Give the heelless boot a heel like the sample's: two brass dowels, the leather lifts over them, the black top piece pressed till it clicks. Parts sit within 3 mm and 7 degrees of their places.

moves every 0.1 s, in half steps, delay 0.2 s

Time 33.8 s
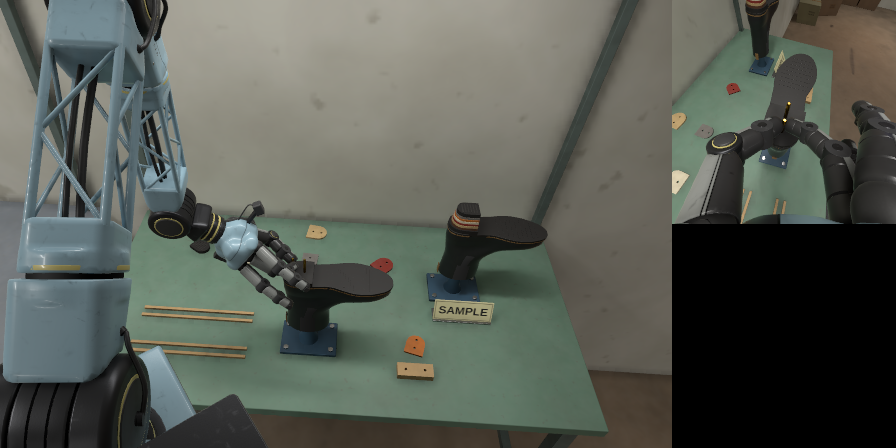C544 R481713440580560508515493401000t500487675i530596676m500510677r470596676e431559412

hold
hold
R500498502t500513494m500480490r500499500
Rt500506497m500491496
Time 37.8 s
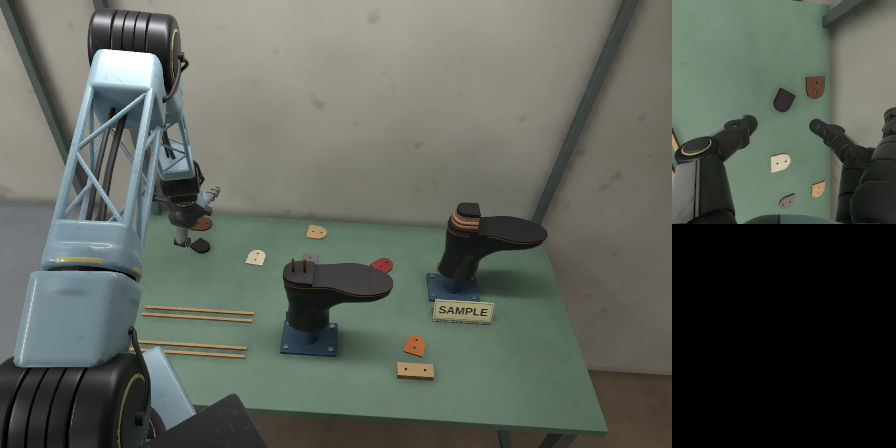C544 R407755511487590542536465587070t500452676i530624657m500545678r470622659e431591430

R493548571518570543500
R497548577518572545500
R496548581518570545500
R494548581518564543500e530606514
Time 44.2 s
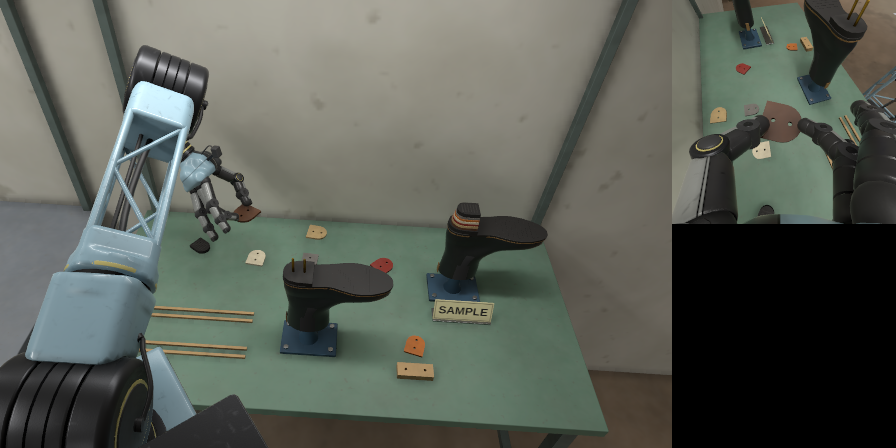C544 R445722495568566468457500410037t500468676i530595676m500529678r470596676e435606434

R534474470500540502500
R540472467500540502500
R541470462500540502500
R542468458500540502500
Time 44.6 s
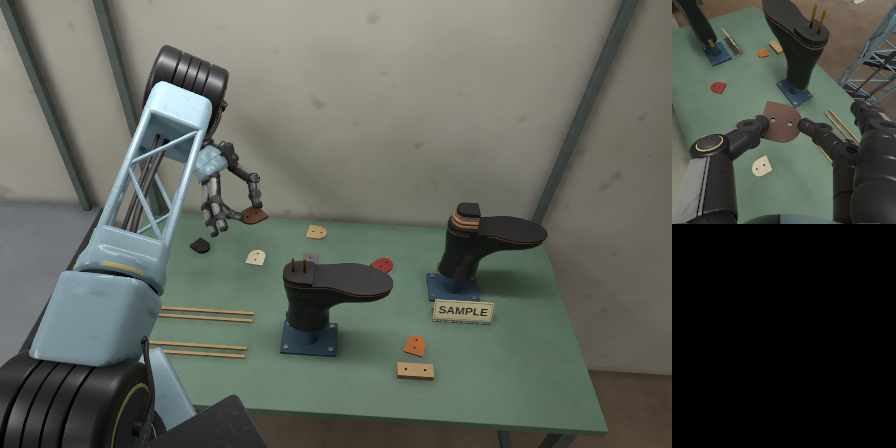C544 R452717489555567451433500425037t500468676i530595676m500529678r470596676e443606433

R545466453500538500500e568472483
R548466448500538500500e571466478
R551466443500540502500
R554466439500540502500
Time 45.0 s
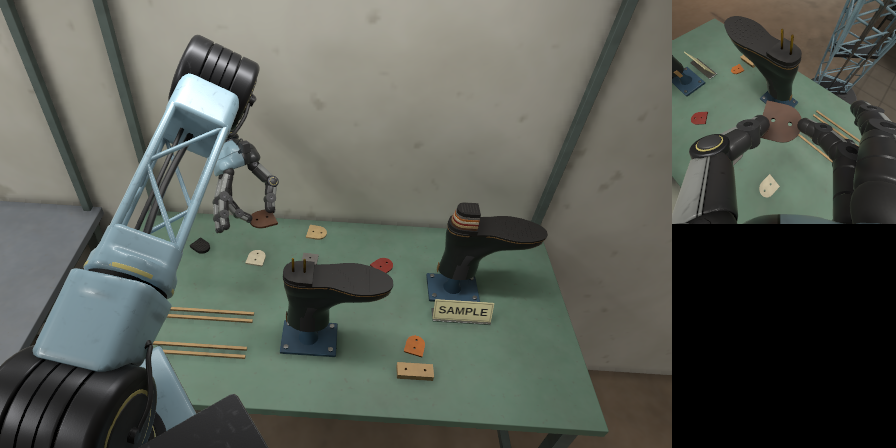C544 R460710480539568438415500447037t500468676i530595676m500529678r470596676e456600430

R555466436500540502500
R550472440500536502500
R543478445500530500500
R532488458500522500500
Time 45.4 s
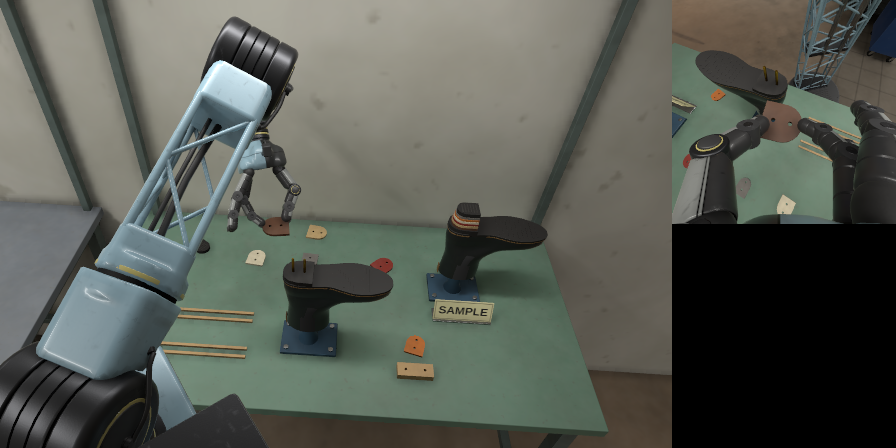C544 R471703467519569430404500473037t500468676i530595676m500529678r470596676e471590423

R520496471500514500500
R511498483
hold
hold
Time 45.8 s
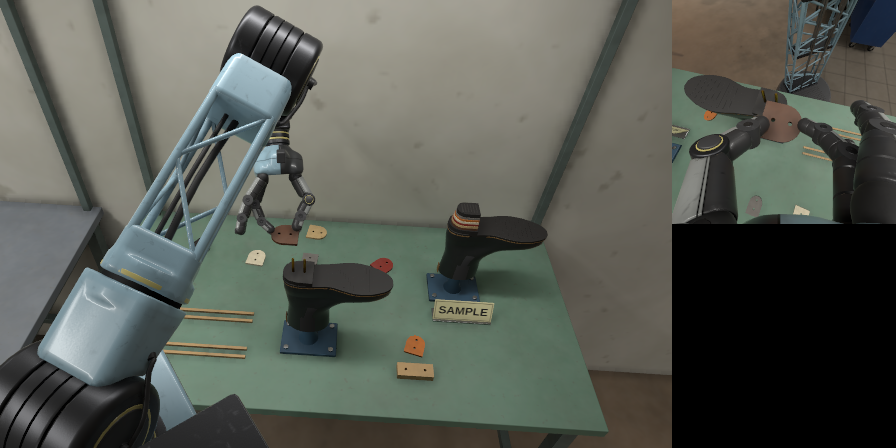C544 R477701459509569428401500487037t500468676i530595676m500529678r470596676e480584417

hold
R516502472
R532504444
R537506436
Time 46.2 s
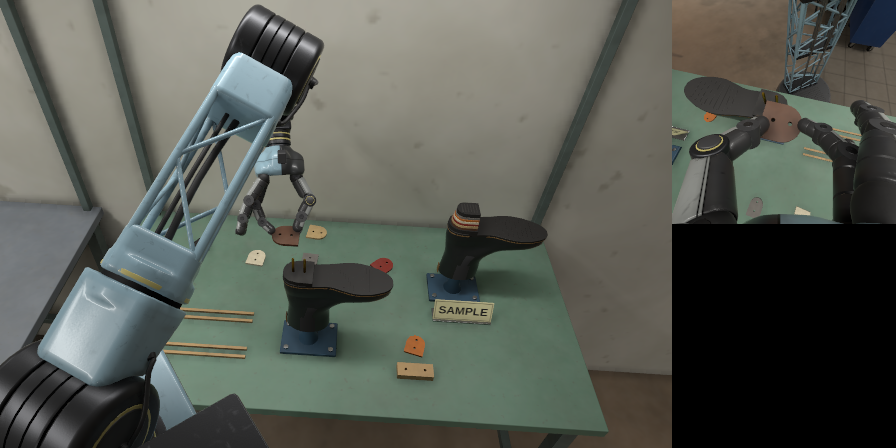C544 R478701456509569428401500487037t500468676i530595676m500529678r470596676e481582415

R529508448
R518510469
R509508486
R503510493
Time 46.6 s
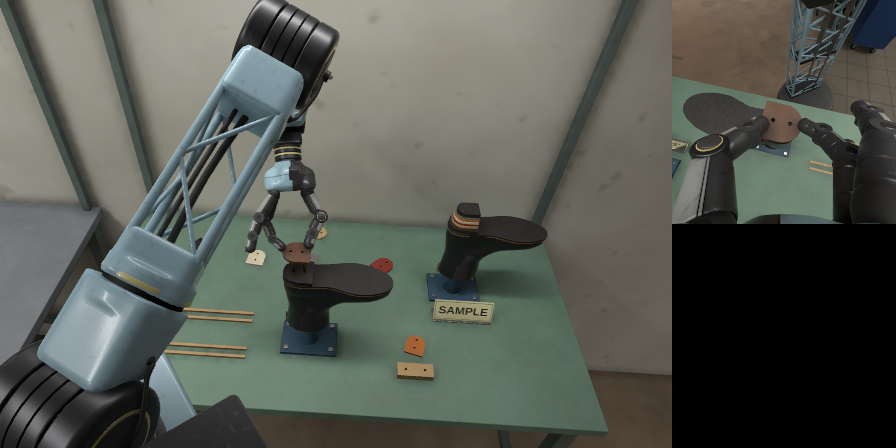C544 R484703446509569428401500487037t500468676i530595676m500529678r470596676e485578411

R500514498
R500512500
R500504500
hold
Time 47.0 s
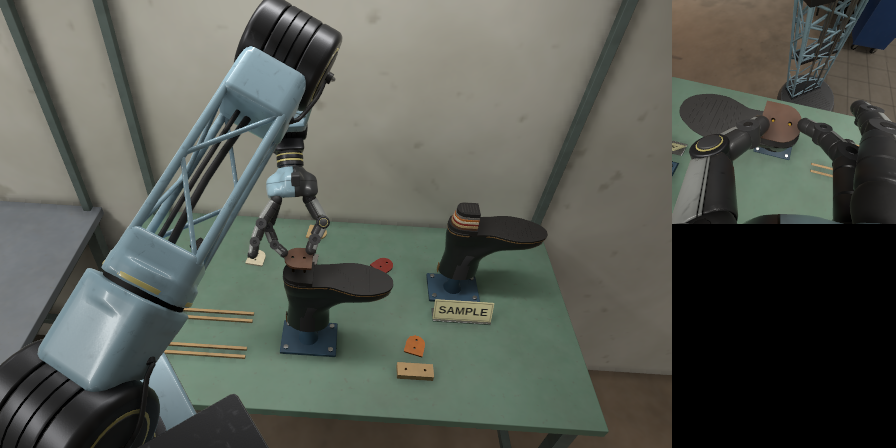C544 R485705445509569428401500487037t500468676i530595676m500529678r470596676e486578411

hold
hold
R498516500
R498534498
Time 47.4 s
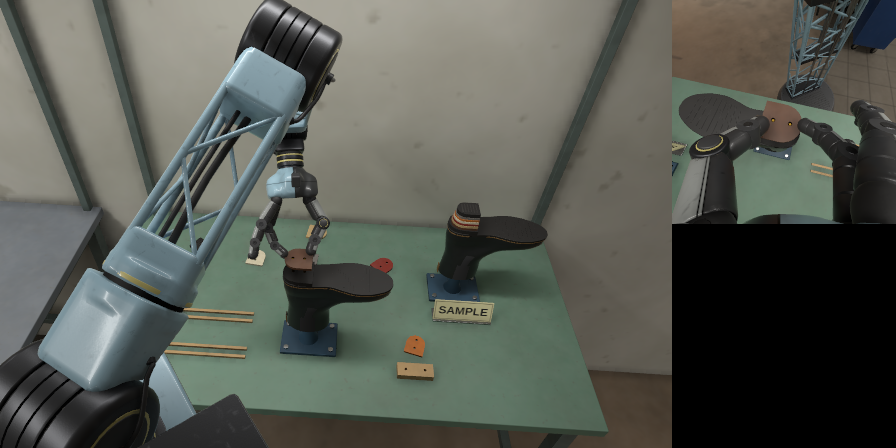C544 R485705445509569428401500487037t500468676i530595676m500529678r470596676e486578411

R498544498e511532512
R500540500e510530510
R502528500
R500514500
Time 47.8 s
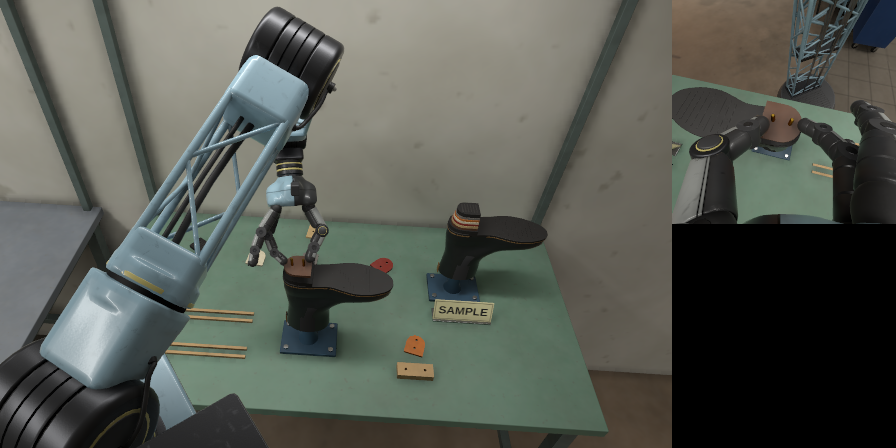C544 R484712444509569428401500487037t500468676i530595676m500529678r470596676e487583413

R498504500
hold
hold
Rt500516494i500503499m500474490r500502499
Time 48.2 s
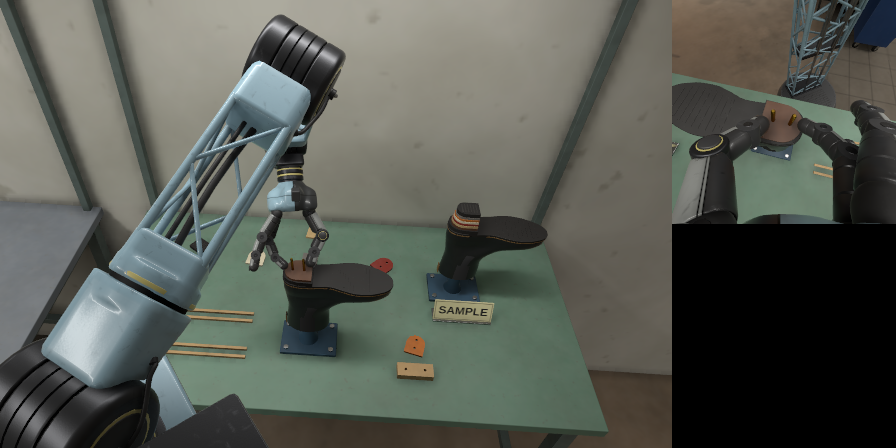C544 R485715445509569428401500487037t500468676i530595676m500529678r470596676e488585414

R500496500t500504498i500514492m500490496r500513493
R500488500t500490499i500517490m500509499r500521487
R500474498t500485500i500516490m500517500r500524484
R500450498t500485500i500516489m500519501r500517487
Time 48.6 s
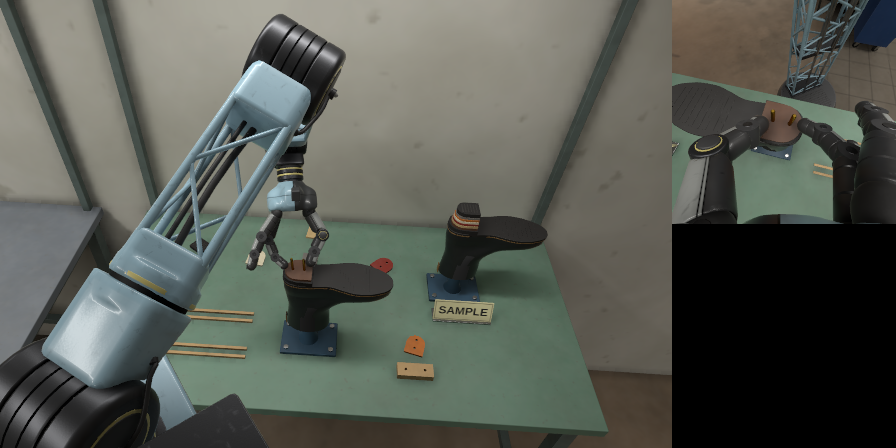C544 R485715445509569428401500487038t500467676i530603672m500528678r470603672e488585414

R498430502500496500500t500491500i500512491m500510500
R500434516498480500500i500509493m500503500r500504497
R500450529498466500500t500499500
R500468545498458498500
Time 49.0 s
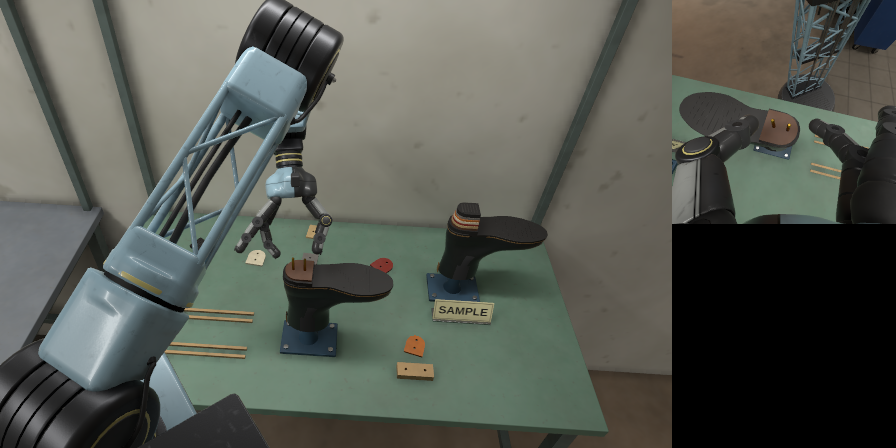C544 R485703445511569429401500484069t500453676i530622660m500545678r470624657e487578411

R502476555498456498500
R503484559498456498500
R506490562497458497500
R504496563497456497500
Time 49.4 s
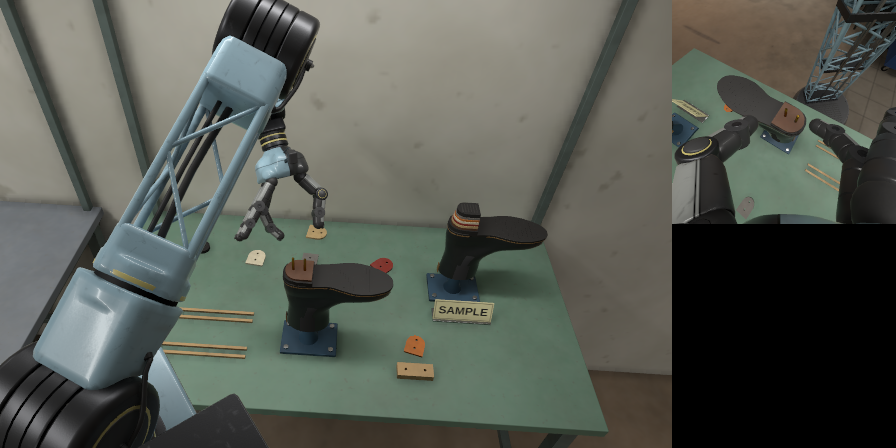C544 R485697455532568434410499456069t500453675i530625657m500545678r470625657e479575413

R504502565497456497500
R506508562499456496500e475516518
R508512562499456496500
R507516560500456498500
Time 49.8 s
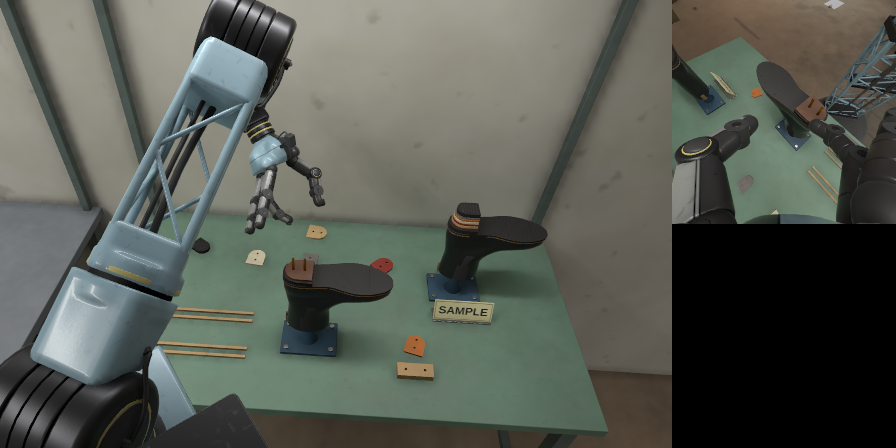C544 R487696469552566446428499430069t500453675i530625657m500545678r470625657e471578417

R505520558500456498500
R506526556499456496500
R508532554501456496500
R509536551502456498500
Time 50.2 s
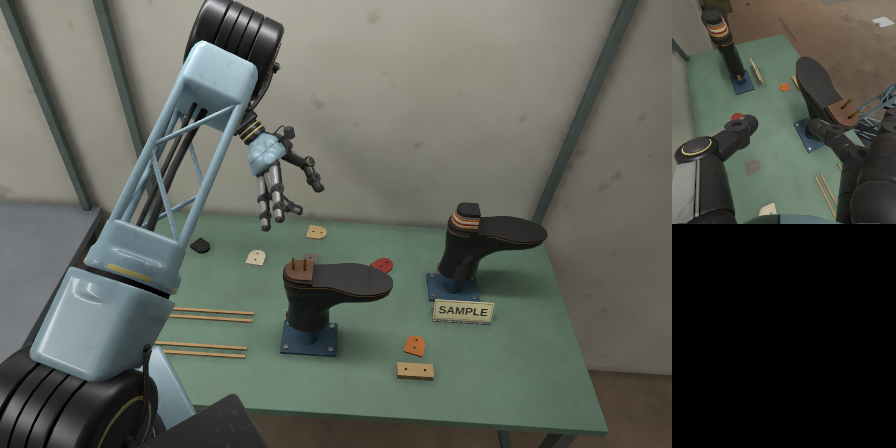C544 R489700483569565466457499410069t500453675i530625657m500545678r470625657e466582421

R509538547502456498500
R508542545502456498500
R508546543502454498500
R507550541502454498500
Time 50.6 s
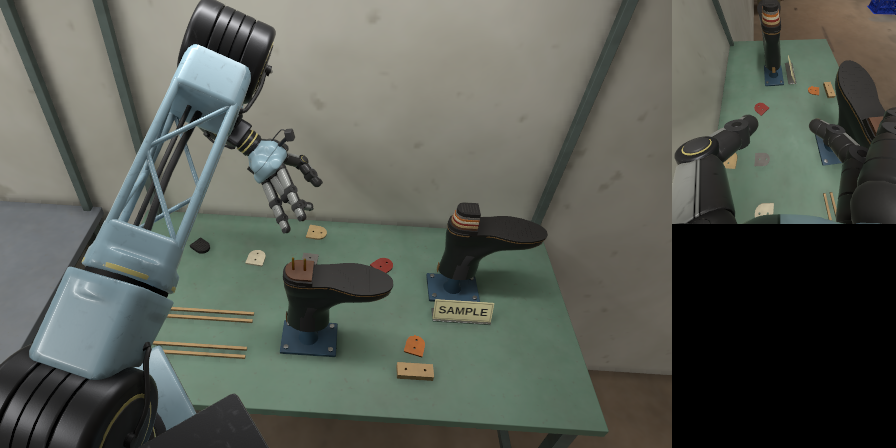C544 R491707493576563487483499401069t500453675i530625657m500545678r470625657e464583422

R509552539502456498500
R509554539502456500500
R511556539500456500500e517518502
R510556537500456502500
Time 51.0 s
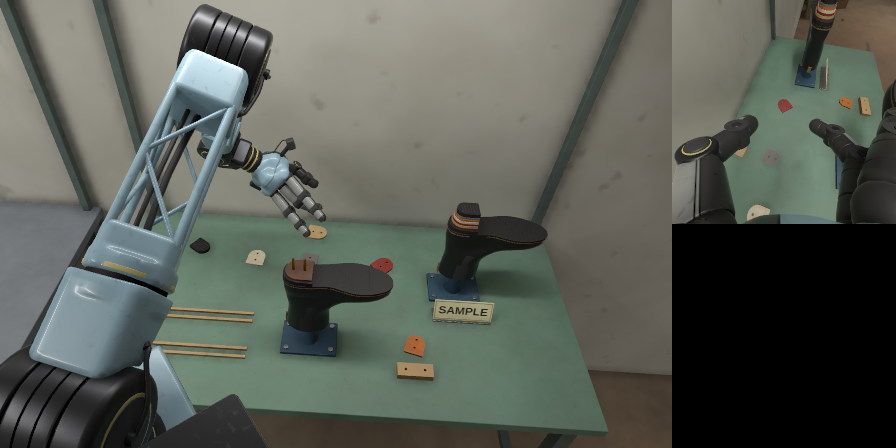C544 R493718504578561515519500402069t500453675i530625657m500545678r470625657e463587424

R510558537502456502500
R508558537502456502500
R506560536500456502500
R508560535498456502500
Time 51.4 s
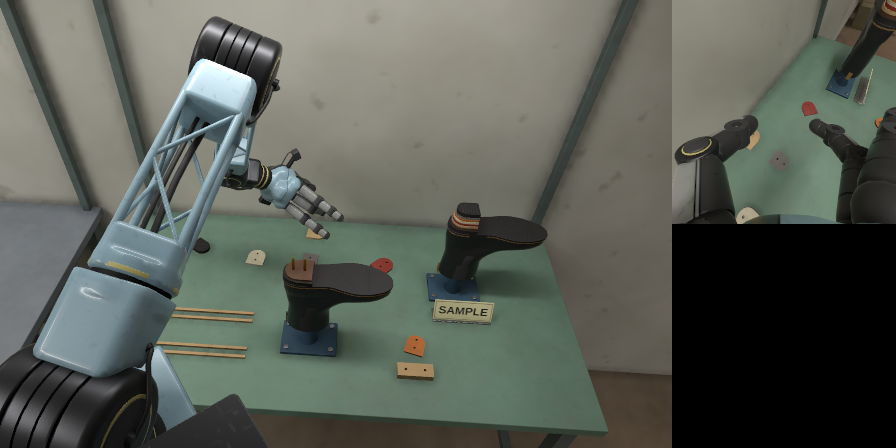C544 R495728512571561535545500411069t500453675i530625657m500545678r470625657e466591425

R508558535499456504500
R508558535499456504500
R508558535497456505500
R506560536495456505500
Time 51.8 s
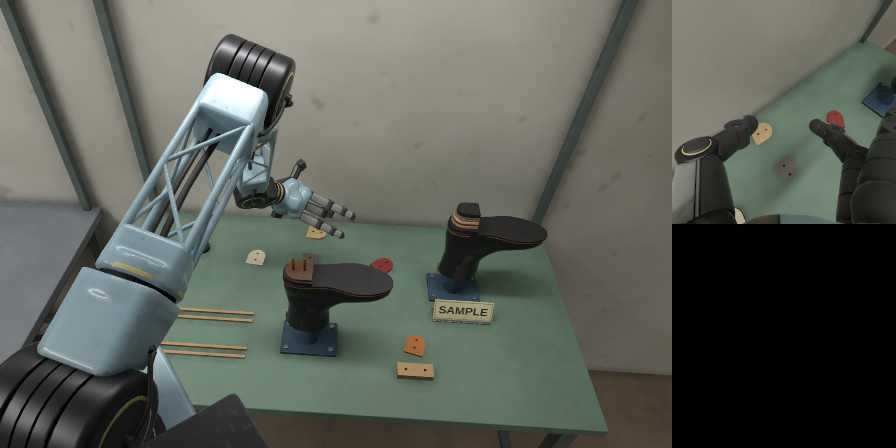C544 R496740521556563554570499429069t500453675i530625657m500545678r470625657e470597426

R505562534495456505500
R507564529497456505500
R506566527497456505500
R506572525495456505500
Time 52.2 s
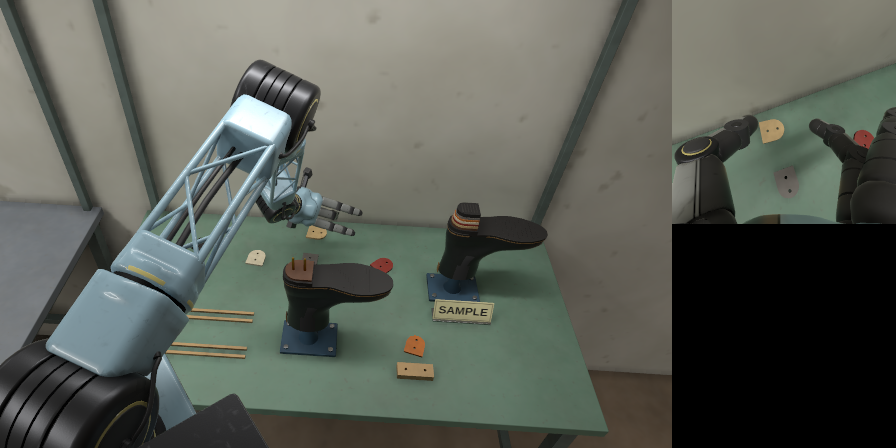C544 R496754530532566568591499458069t500453675i530625657m500545678r470625657e483610424

R505576521495456503500
R505574513497460503500
R505566505498468502500
R504552501500476502500
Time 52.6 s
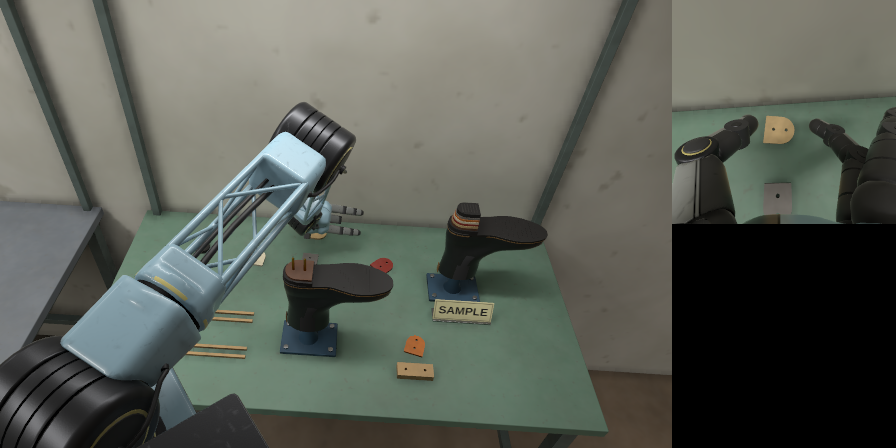C544 R496769536510569572599499487069t500453675i530625657m500545678r470625657e497628419

R502538498500484502500
R503522497500492502500
hold
hold
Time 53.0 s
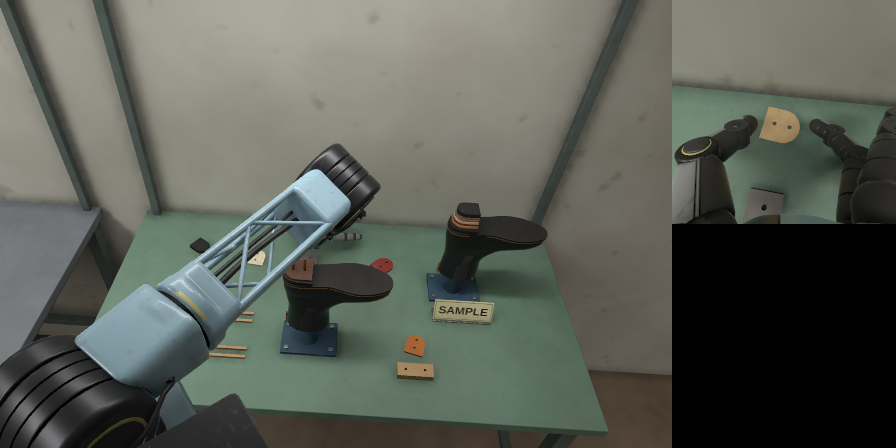C544 R497777536501569572600499499069t500453675i530625657m500545678r470625657e504638415

R498500498500500502500
hold
hold
R500510500t500502500m500498500
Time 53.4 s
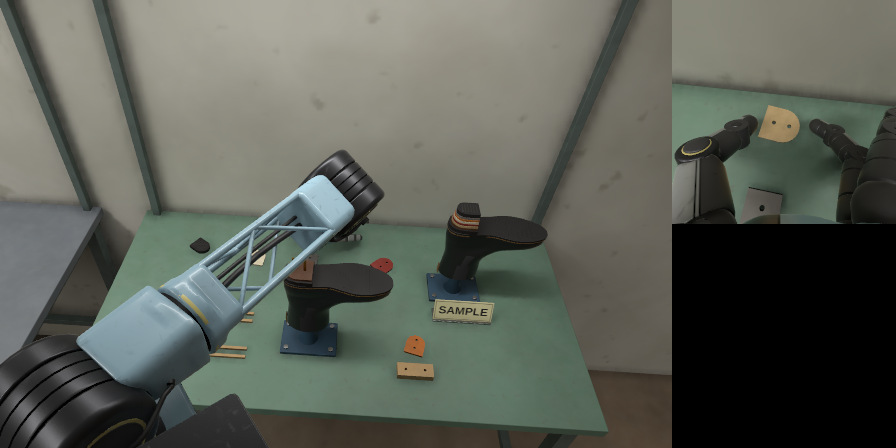C544 R497778536500569572600500500069t500453675i530625657m500545678r470625657e506640414

R500518500t500505500m500495500
R500522500t500508500m500492500
R500518502t500511500m500490500
R500512500t500512500m500489500
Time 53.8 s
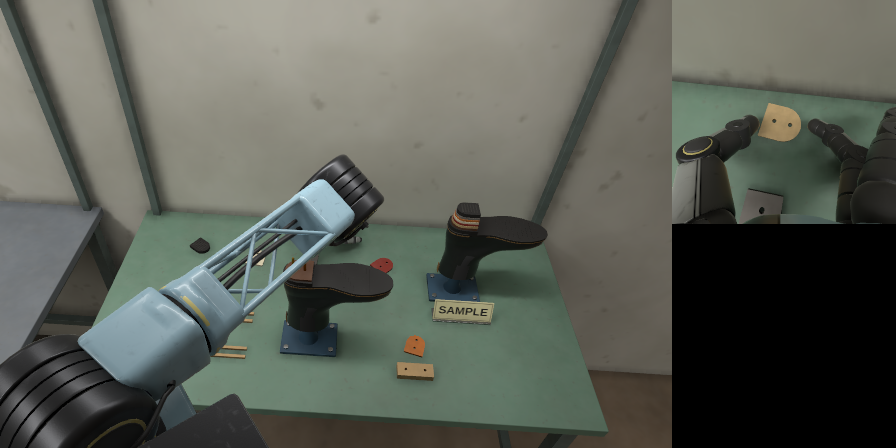C544 R497781536500569572600500500061t500457676i530625657m500541678r470625657e506644413

Rt500512500m500488500
Rt500511500m500488500
R500500500t500502500m500496499
Rt500507498i500497502m500488496r500497502
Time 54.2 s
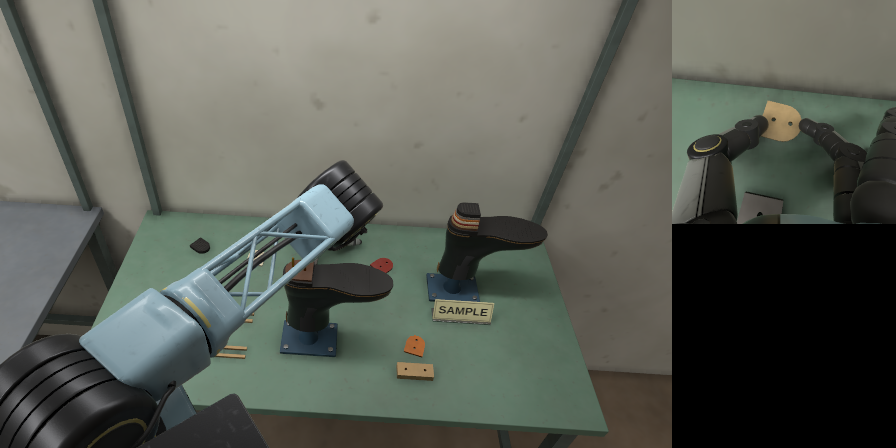C544 R497783536500569572600500500037t500468676i530625657m500529678r470625657e506646413

Rt500513496i500493506m500479492r500494505
Rt500517494i500493506m500474490r500491508
Rt500519493i500492506m500471488r500490508
Ri500492506r500491507
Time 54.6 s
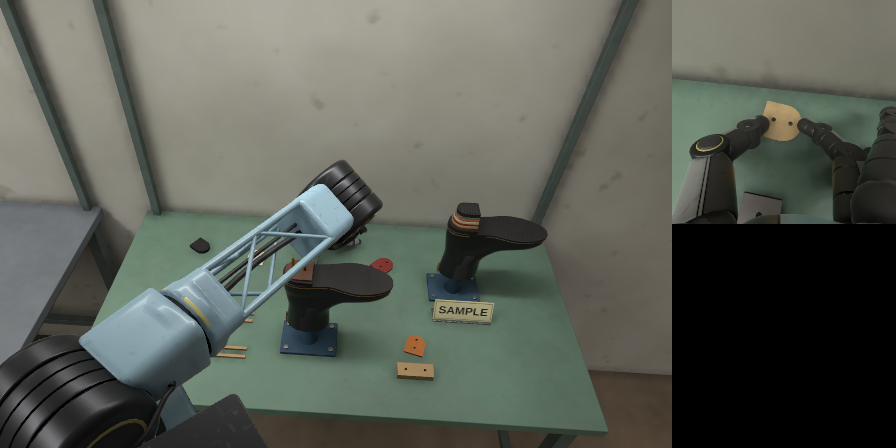C544 R497782536500569572600500500037t500468676i530620661m500528678r470620661e506645413

Ri500492506r500491507
Ri500492505r500491507
Ri500492505r500491506
R494502501
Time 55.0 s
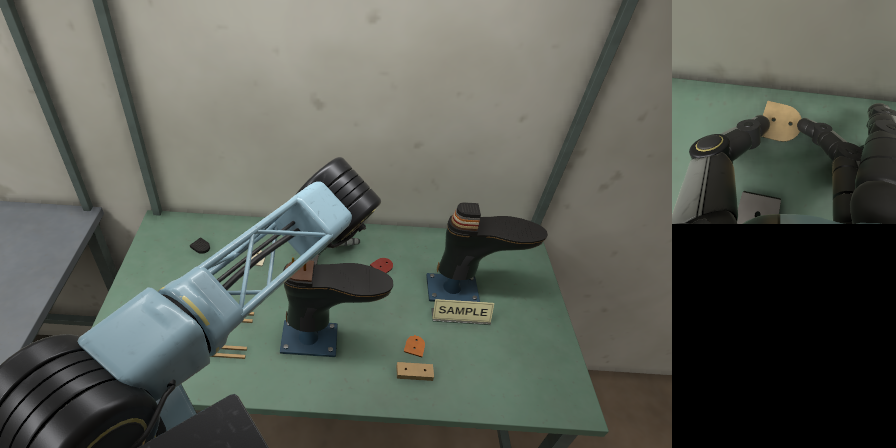C544 R498782536501569572600499500037t500469676i530609669m500528678r470616665e505644414

R494494499i500493504
R494484499501502506500
R494476499501512506500
R493468497501522504500
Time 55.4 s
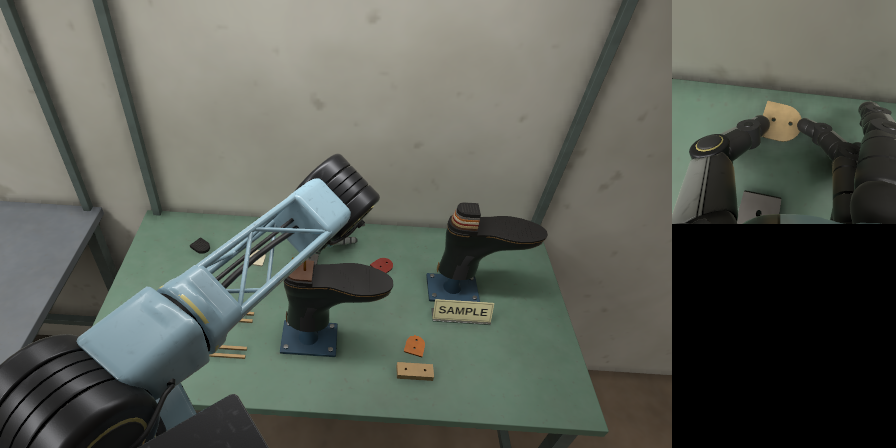C544 R497781536502569572600498499037t500469676i530602673m500528678r470607671e504643415

R490460494500532502500i500498501
R491450488502538500500
R492446481502540498500
R491444477502540498500
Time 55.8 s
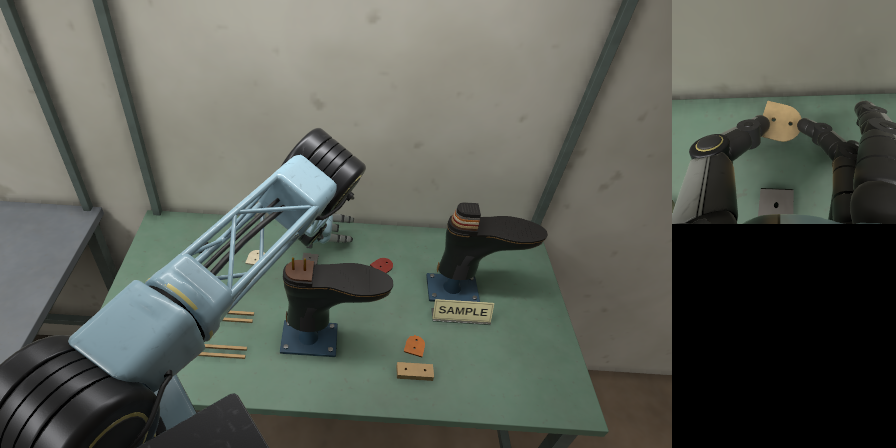C544 R496774535512569572598501482037t500469676i530599675m500528678r470602674e498634419

R486444474502540498500
R485442471502542498500
R484442467502542498500
R484442465501542496500
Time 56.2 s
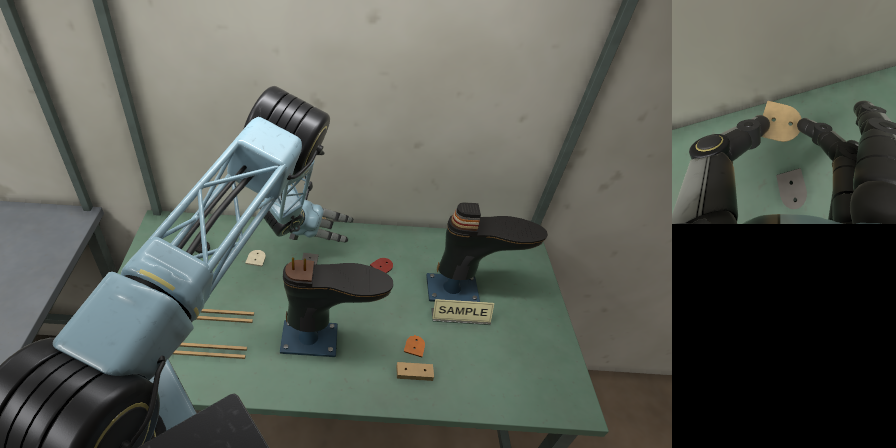C544 R494761529535567565588501452036t500469676i530598675m500529678r470602674e480615427

R485444462501540496500e444450508
R484444465501540496500e452456505
R484446465500542498500
R484448465500542498500
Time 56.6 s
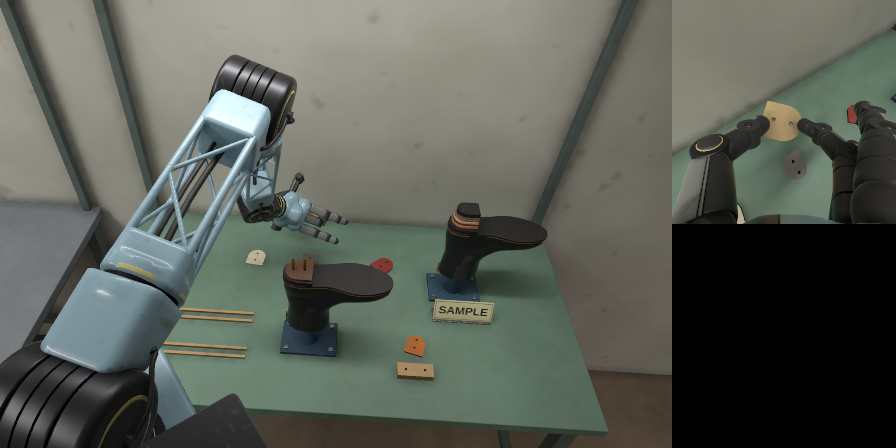C544 R492751522551565555573501432036t500469676i530598675m500529678r470602674e471606428

R484450467499542496500
R487452470499542496500
R486456472500540498500
R488456474500540498500
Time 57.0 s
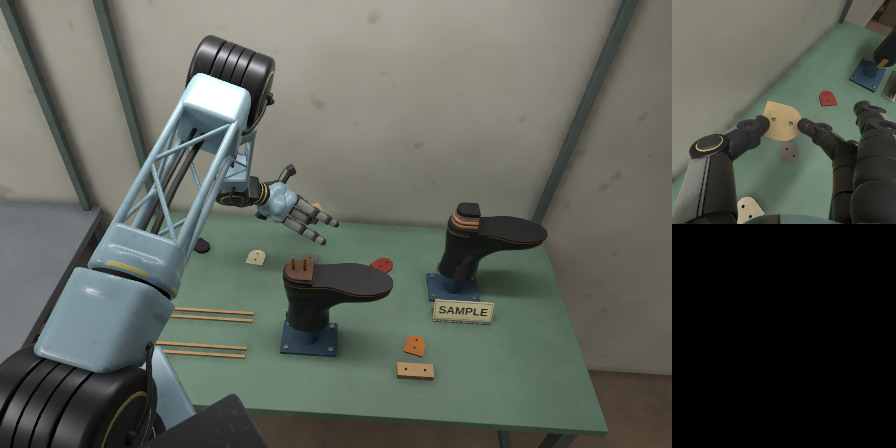C544 R489740514566565538550500413036t500469676i530598675m500529678r470602674e463599428

R490458476500542498500
R489460480500542500500
R489464480498540500500
R492466481498540500500
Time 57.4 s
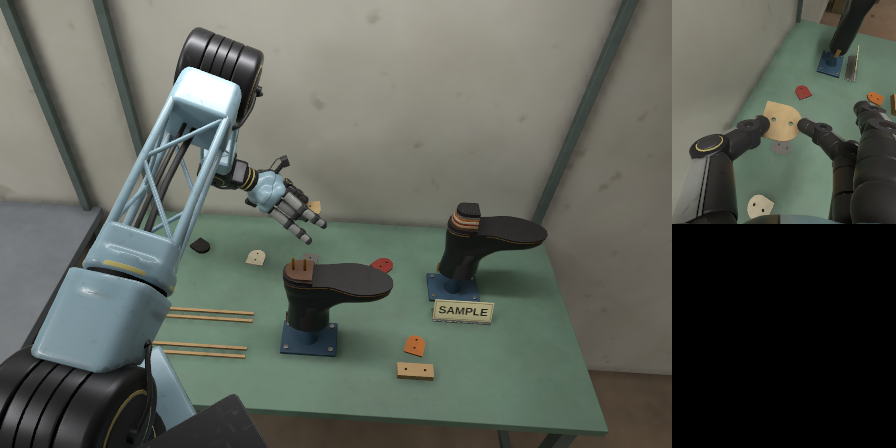C544 R487732508575564518523500403036t500469676i530598675m500529678r470602674e459596429

R494468481500540500500
R494468483500542500500
R496468482498542500500
R496470482498540500500
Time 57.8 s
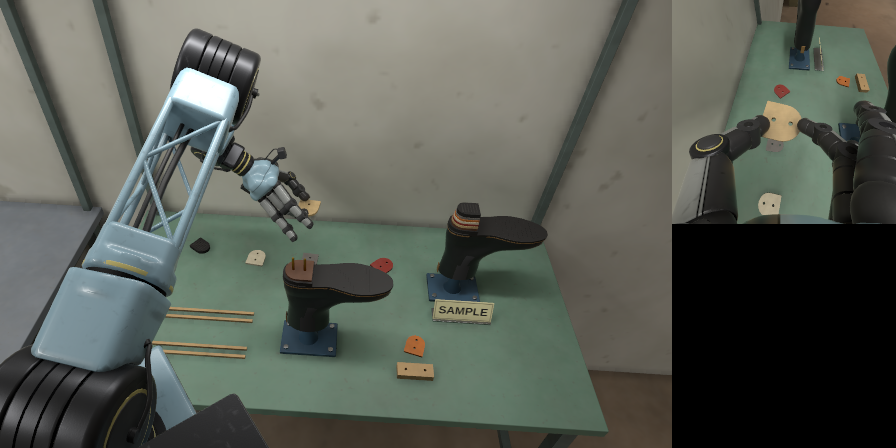C544 R485725503576565496494500400036t500469676i530598675m500529678r470602674e457597429

R498472482500540500500
R498474482500540500500
R500474480500540502500
R499474478500540502500
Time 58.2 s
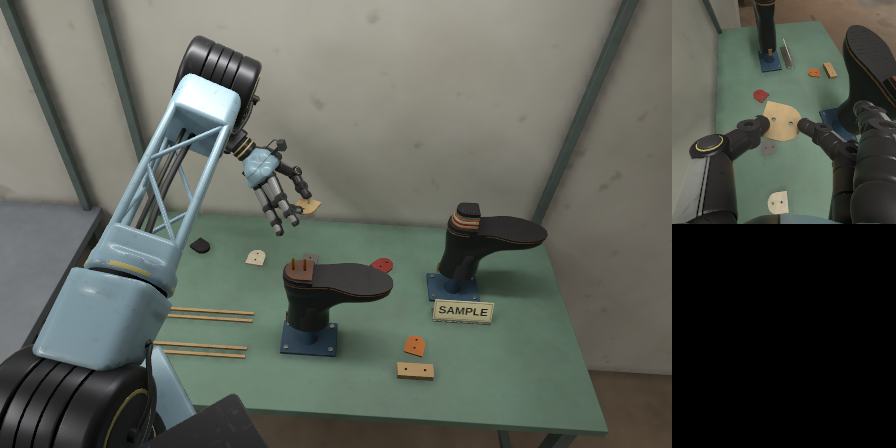C544 R484718499571565474465500406036t500469676i530598675m500528678r470602674e457600430

R501474475500540502500
R500476471500538502500
R501476469500538502500
R502474463500540500500
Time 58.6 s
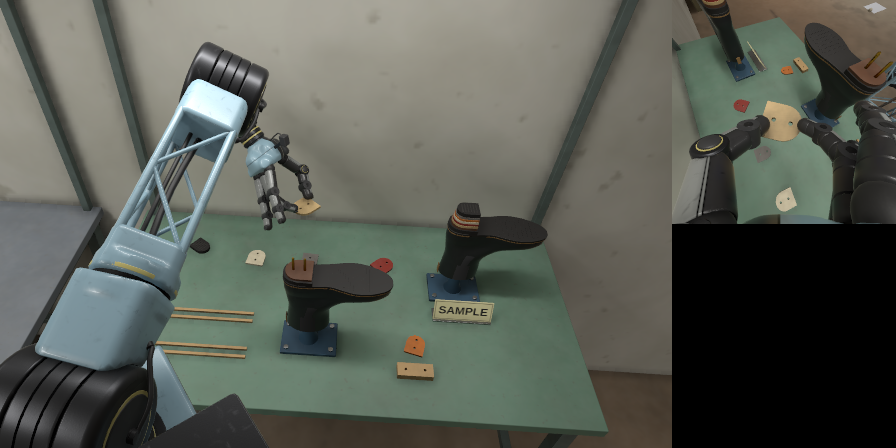C544 R483712493558567453437499422036t500469676i530598675m500528678r470602674e460603430

R503474456500540500500
R503476450500540502500
R505476441502540502500e552472476
R506476433502540502500
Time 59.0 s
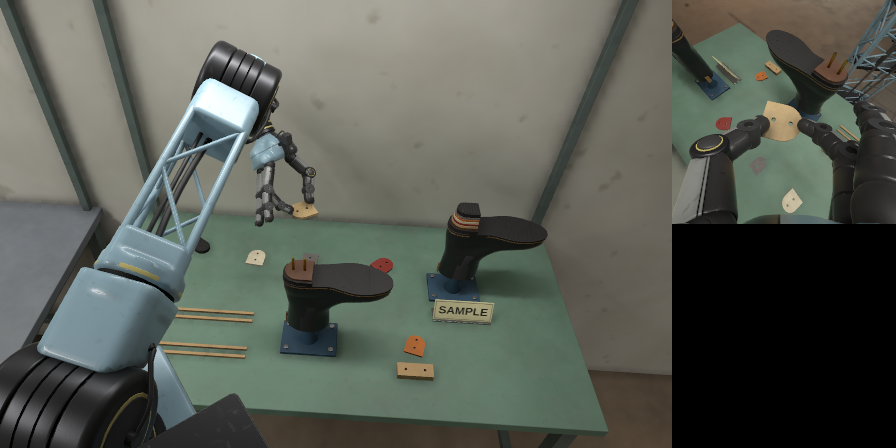C544 R483708485544568441420500440036t500469676i530598675m500528678r470602674e464602429

R508476424500540502500
R506478419500540502500
R505484421500536502500
R505490431500530502500
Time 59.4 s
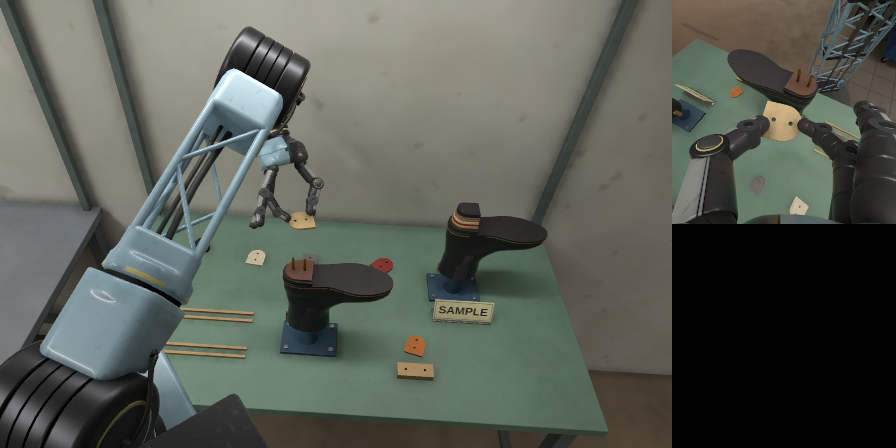C544 R484703469523569431405500469036t500469676i530598675m500529678r470602674e478591420

R503496450498522500500
R501500469498516500500
R501502485
R501500494
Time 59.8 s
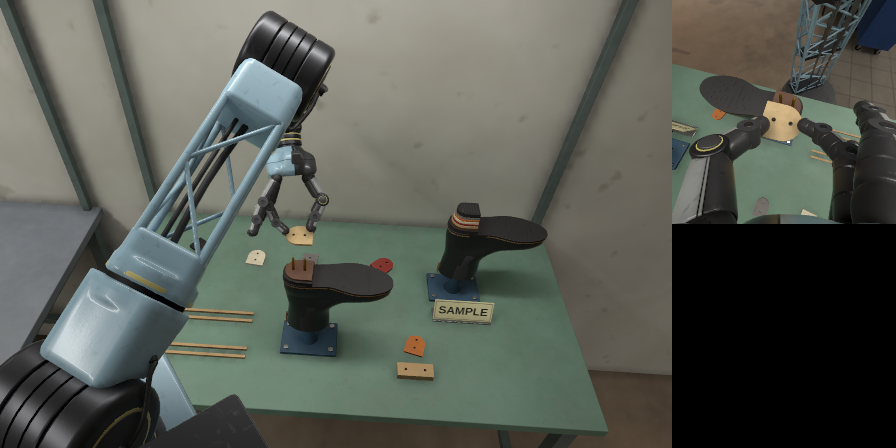C544 R484701458511569428401500484036t500469676i530598675m500528678r470602674e484585415

hold
hold
R503502475500502500500
R503504450500504500500
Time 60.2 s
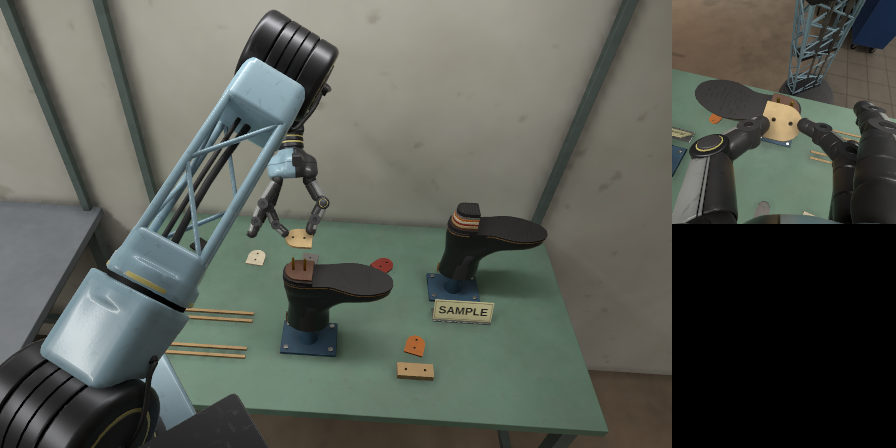C544 R484701457509569428401499486036t500469676i530598675m500528678r470602674e485584414

R504506444
R501508457500502500500
R498510474500502500500
R501508487
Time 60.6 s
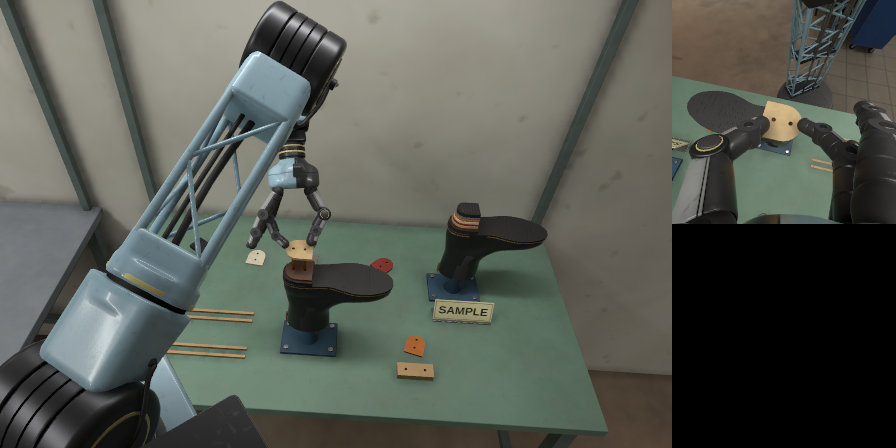C544 R485703448508569428401500488036t500469676i530598675m500528678r470602674e487580411

R501510494
R500514498
hold
R500504500
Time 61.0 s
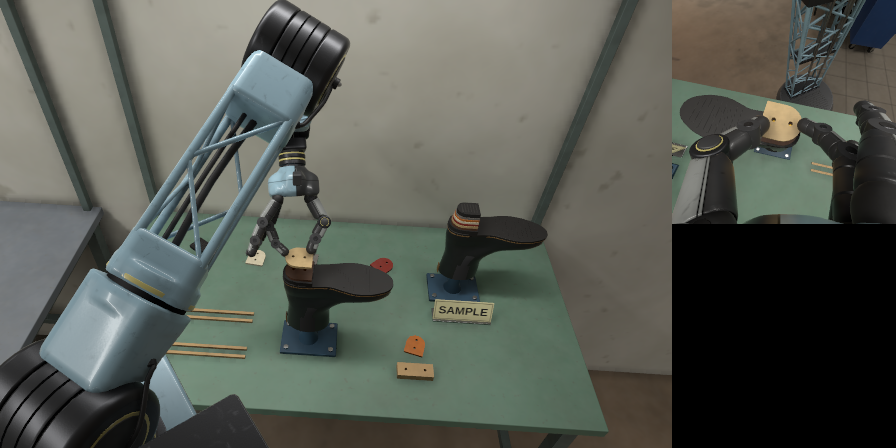C544 R485705445508569428401499489036t500469676i530598675m500528678r470602674e489580410

hold
hold
R498514500
R498528498500498500500
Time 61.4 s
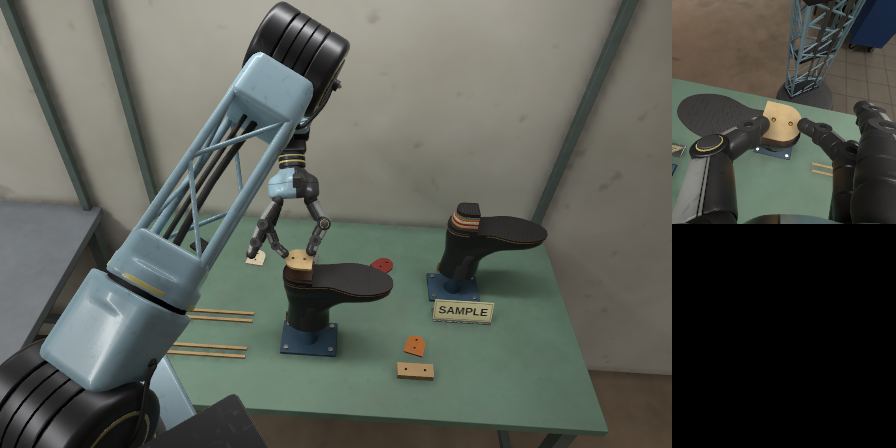C544 R485706445508569428401499489036t500469676i530598675m500528678r470602674e489580410

R498536498500496500500
R500534498502496500500
R500524498
R500512498500498500500
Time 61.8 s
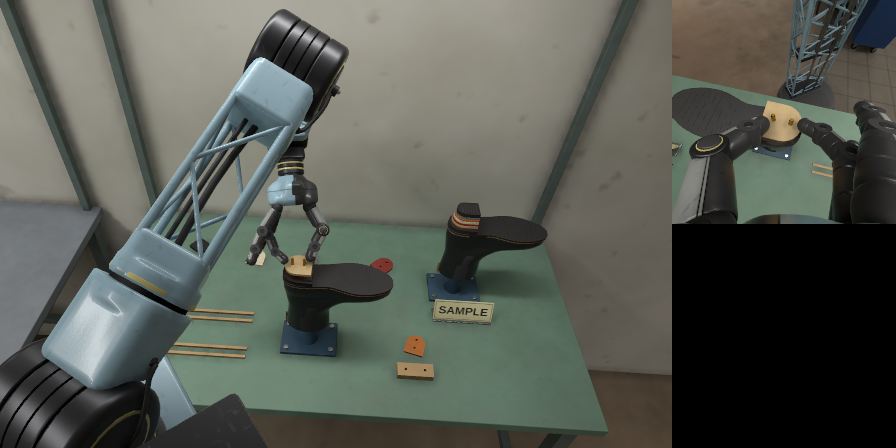C544 R485713445509569428401500487036t500469676i530598675m500528678r470602674e488584413

R500506500
hold
hold
R500504500t500517495i500502499m500474490r500503498
